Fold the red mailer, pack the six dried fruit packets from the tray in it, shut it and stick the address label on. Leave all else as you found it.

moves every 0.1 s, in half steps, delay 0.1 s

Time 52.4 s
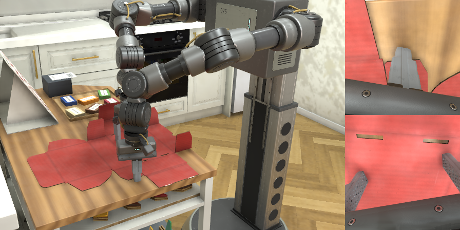C524 R462659568500600500566500575110e452559619 L473659496500600499403500475000e528561506

L488470511
L486466516
L484466520
L481466525
L477470530
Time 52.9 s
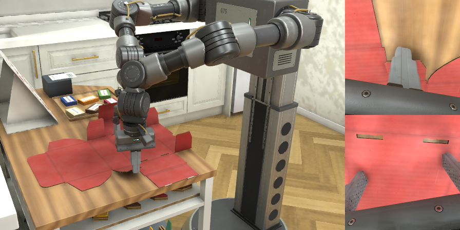C524 R462659568500600500567500575110e452559619 L472651498500600499403500475000e528556506

L475478536
L471490539
L469504544
L467510546
L469508544
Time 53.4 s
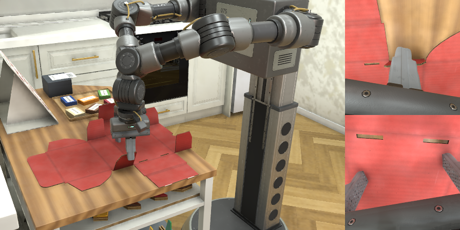C524 R462659568500600500567500575110e452559619 L468646505500600499403500475000e525553511

L470506542
L471512539
L471520539
L473528533
L477536528
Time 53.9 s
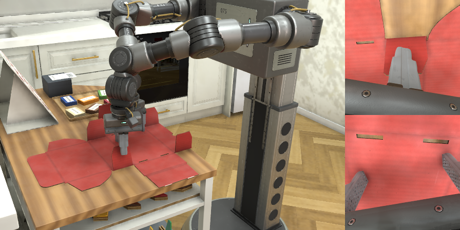C524 R462659568500600500567500575110e452559619 L461648516500600500403500475000e519557520

L483540519
L486540514
L488536509
L492524504
L500488494
